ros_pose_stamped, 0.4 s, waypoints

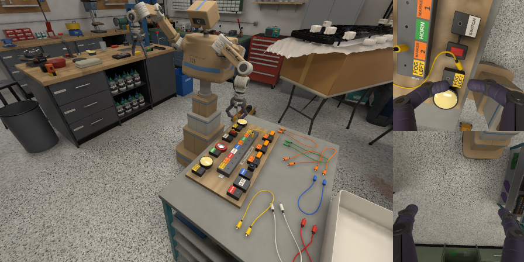R 430 -292 1222, 2 0 -100, 0 100 0, 126, tips 0 -74 146, 0 74 147. L 372 483 954, 2 0 -100, 29 -96 0, 25, tips 0 21 130, 0 -21 131. Base. Camera 1256 840 1551, -64 -48 -60, -60 80 0
right_pose: {position: {x: 0.4300, y: -0.2919, z: 1.2217}, orientation: {x: 0.001, y: 1.000, z: 0.000, w: 0.011}}
right_gripper: {position: 0.1261}
right_thumb: {thumb_x: 0.0000, thumb_y: -0.0744, thumb_z: 0.1461}
right_index: {index_x: 0.0000, index_y: 0.0737, index_z: 0.1467}
left_pose: {position: {x: 0.3724, y: 0.4834, z: 0.9540}, orientation: {x: -0.989, y: -0.149, z: -0.009, w: 0.001}}
left_gripper: {position: 0.0250}
left_thumb: {thumb_x: 0.0000, thumb_y: 0.0211, thumb_z: 0.1303}
left_index: {index_x: 0.0000, index_y: -0.0205, index_z: 0.1306}
base: {forward: 0.0000, left: 0.0000, turn_left: 0.000}

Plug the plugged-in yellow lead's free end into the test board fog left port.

right_pose: {position: {x: 0.4304, y: -0.2910, z: 1.2219}, orientation: {x: 0.001, y: 1.000, z: -0.001, w: 0.011}}
right_index: {index_x: 0.0000, index_y: 0.0736, index_z: 0.1467}
left_pose: {position: {x: 0.3730, y: 0.4843, z: 0.8553}, orientation: {x: -0.988, y: -0.154, z: 0.013, w: -0.003}}
left_gripper: {position: 0.0251}
left_thumb: {thumb_x: 0.0000, thumb_y: 0.0212, thumb_z: 0.1303}
left_index: {index_x: 0.0000, index_y: -0.0206, index_z: 0.1305}
